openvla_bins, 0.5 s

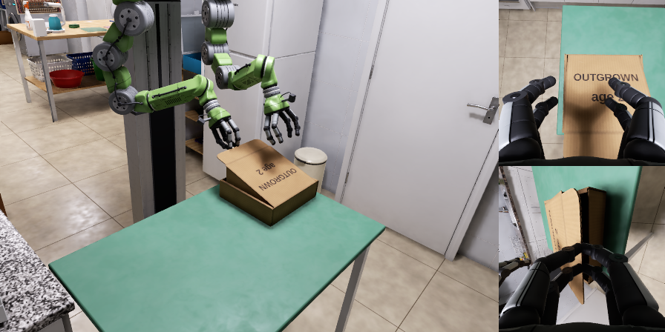R -63 -78 1380, 47 88 -8, -56 37 74, 0, tips 18 -5 146, 18 4 146, -18 6 146, -18 -5 146. L 127 -105 1318, 30 94 14, -68 31 -67, 79, tips 19 47 147, 18 -47 147, -18 -47 147, -18 47 147. Base. Camera 747, 7 -87 -48

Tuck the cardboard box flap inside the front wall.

128 128 128 128 128 128 0 128 124 130 128 134 131 128 133 131 128 123 131 150 172 107 127 129 129 161 128 128 128 128 128 128 128 128 128 128 128 128 128 128 128
